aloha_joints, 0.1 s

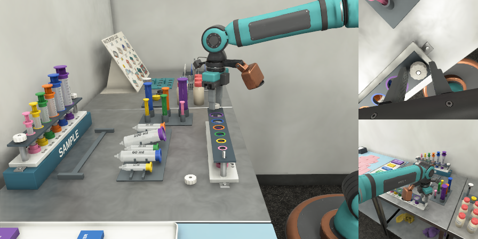R joints 35 -7 109 0 78 -162, 493 -298 82, 1 0 -100, -80 -60 -1, 39. Camera 941 641 430, -29 -88 -36, -94 33 -4
[0.607, -0.117, 1.896, 0.006, 1.355, -2.828, 0.35]

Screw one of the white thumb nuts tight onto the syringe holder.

[0.606, -0.117, 1.894, 0.004, 1.357, -2.831, 0.35]
